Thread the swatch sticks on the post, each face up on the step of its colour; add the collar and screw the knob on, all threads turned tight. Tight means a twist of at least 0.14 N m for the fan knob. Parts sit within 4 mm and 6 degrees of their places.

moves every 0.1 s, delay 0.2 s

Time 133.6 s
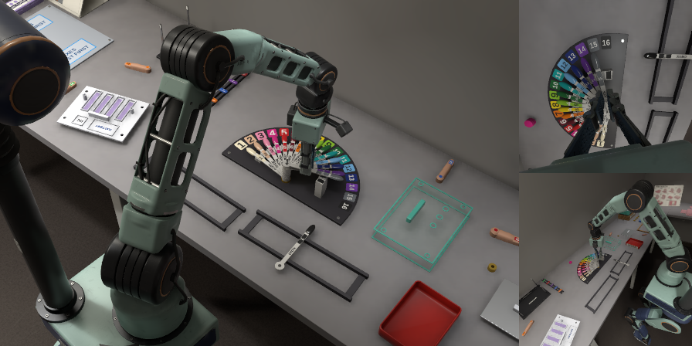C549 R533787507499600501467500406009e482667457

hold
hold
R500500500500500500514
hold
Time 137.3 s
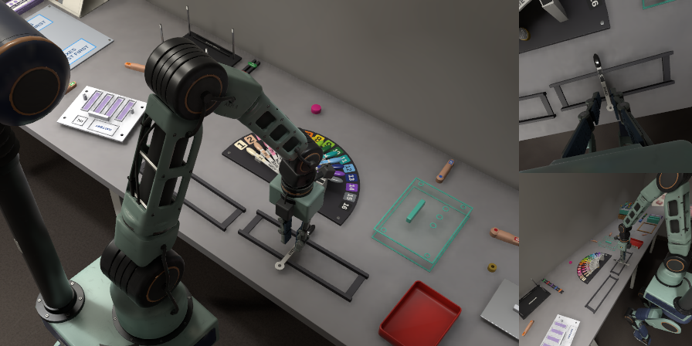C549 R524792459500600501581501441023e480652428

R500510500
R499516500
R500516499
R501512500
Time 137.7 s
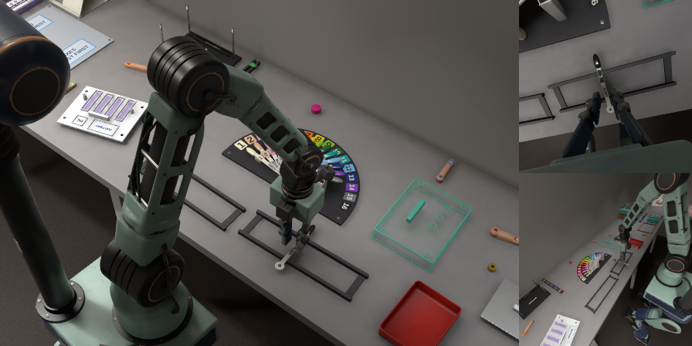C549 R524795459500600501581501441023e483654431

R500507500
hold
hold
R500500500499500500477
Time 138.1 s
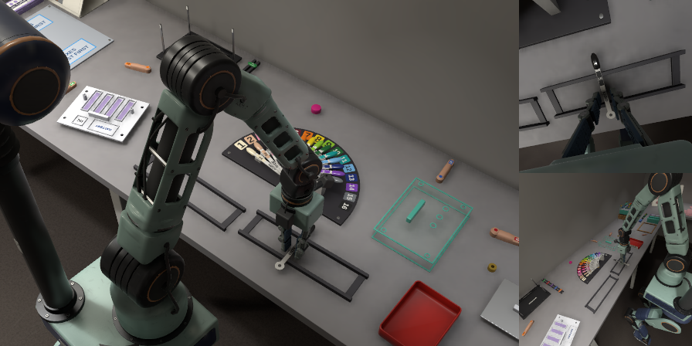C549 R525799459500600501581501441023e485656433

R500500500
R500500500500500500500
hold
hold
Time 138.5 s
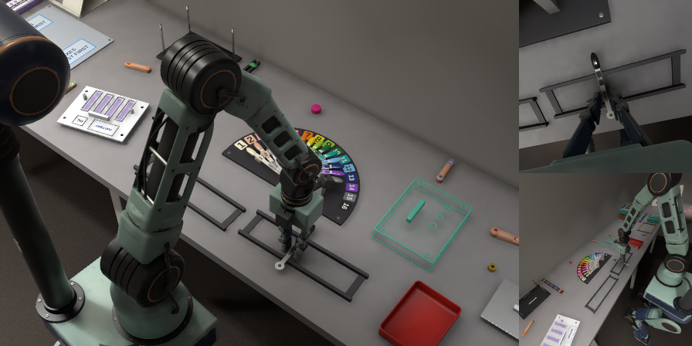C549 R524800459500600500581500441016e485656434

hold
R500499500
R500494500
R500486501
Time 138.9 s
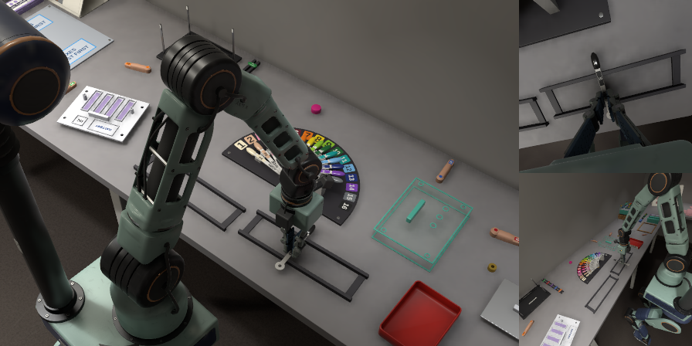C549 R524799459500600500581500441009e485656433

R501473505500503500500
R502464509500508500500
R502465514500513501500
R503472518500516501500
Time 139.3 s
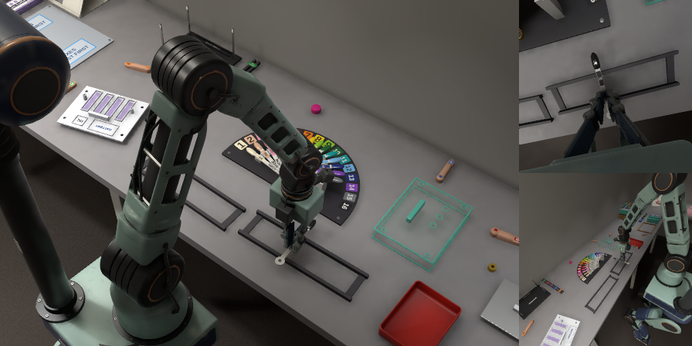C549 R525793459500600500580500440009e481653430

R503480521500518500500
R503486521500519500500
R504491520500519500500
R504494520500518500500
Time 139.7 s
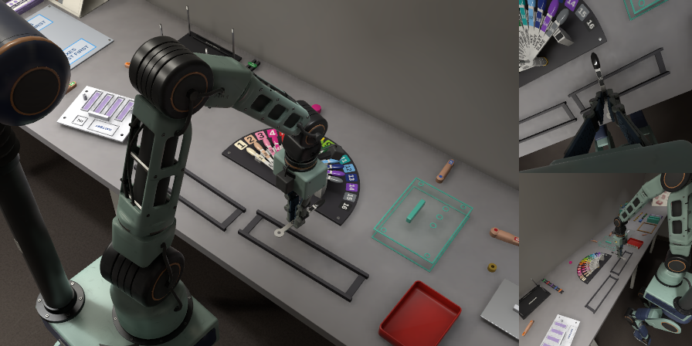C549 R526780467500600500564501423009e475651427

R503496520500518500500
R503498520500518500500
R504500520501518500500
R504500520501518500500
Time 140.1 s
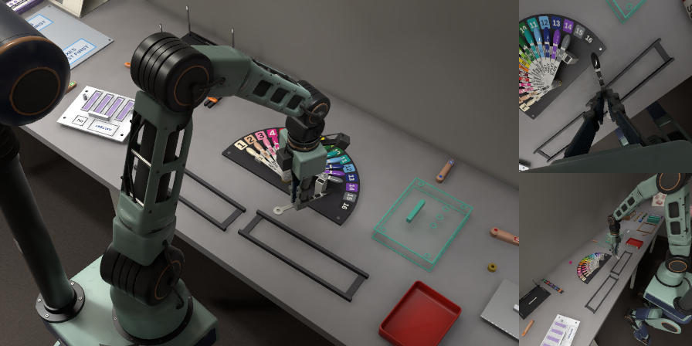C549 R527777475499600500540500408009e475652431

R503500519500518500500
R504500520500518500500
R504500520500518499500
R503501520501518499500
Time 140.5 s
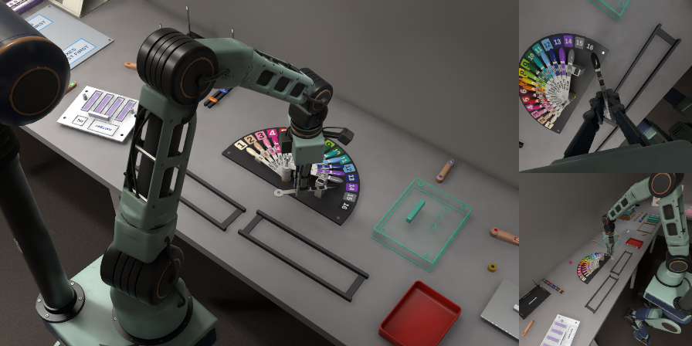C549 R529777485499600500509500400009e477655439

R503501520501518500500
R504501520500518500500
R504502520500518500500
R503503520500518500500
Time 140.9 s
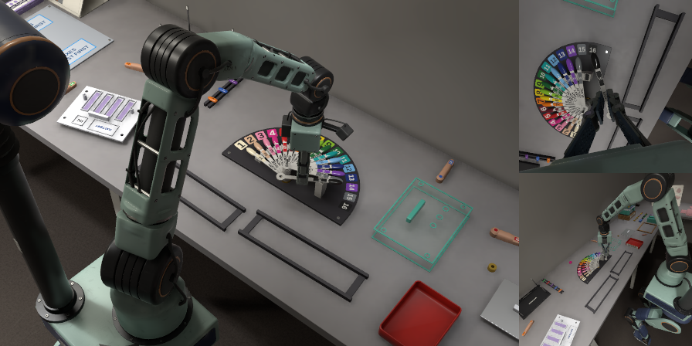C549 R530777493499600501485501401009e477658444

R503504518501516500500
R503505516501515499500
R502506511500510499500
R501507506500505500500
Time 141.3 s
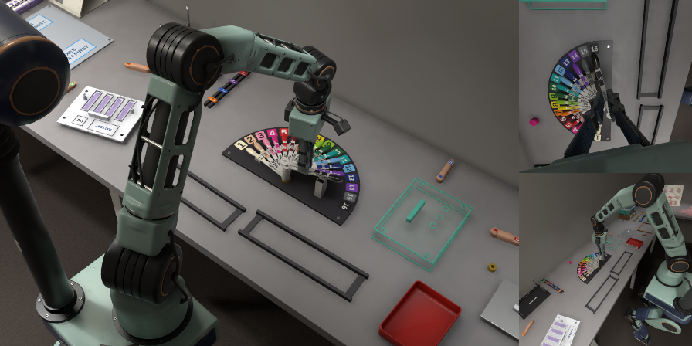C549 R532778502499600500459500409009e478662451

hold
R500501500501501500500
R500500500
hold
